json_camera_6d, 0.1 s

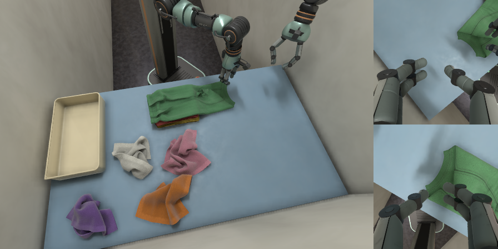R 195 -213 808, 11 45 88, -68 69 -26, 24, tips 0 -21 146, 12 20 147, -12 20 147. L 377 -251 712, -17 73 66, -84 -45 28, 29, tips 0 23 145, 12 -22 147, -12 -22 147. Base. Camera 760, 0 -40 -92
{"right": {"position": [0.195, -0.213, 0.808], "rotation": [0.728, 0.568, -0.385, -0.676, 0.688, -0.265], "gripper": 0.024, "thumb": [0.000, -0.021, 0.146], "index": [0.012, 0.020, 0.147], "middle": [-0.012, 0.020, 0.147]}, "left": {"position": [0.377, -0.251, 0.712], "rotation": [-0.506, 0.507, -0.698, -0.845, -0.454, 0.283], "gripper": 0.029, "thumb": [0.000, 0.023, 0.145], "index": [0.012, -0.022, 0.147], "middle": [-0.012, -0.022, 0.147]}, "base": [0.000, 0.000, 0.000]}

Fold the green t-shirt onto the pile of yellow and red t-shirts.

{"right": {"position": [0.195, -0.203, 0.816], "rotation": [0.617, 0.683, -0.392, -0.784, 0.579, -0.225], "gripper": 0.024, "thumb": [0.000, -0.021, 0.146], "index": [0.012, 0.020, 0.147], "middle": [-0.012, 0.020, 0.147]}, "left": {"position": [0.377, -0.251, 0.712], "rotation": [-0.506, 0.507, -0.698, -0.845, -0.454, 0.283], "gripper": 0.028, "thumb": [0.000, 0.023, 0.145], "index": [0.012, -0.023, 0.147], "middle": [-0.012, -0.023, 0.147]}, "base": [0.000, 0.000, 0.000]}
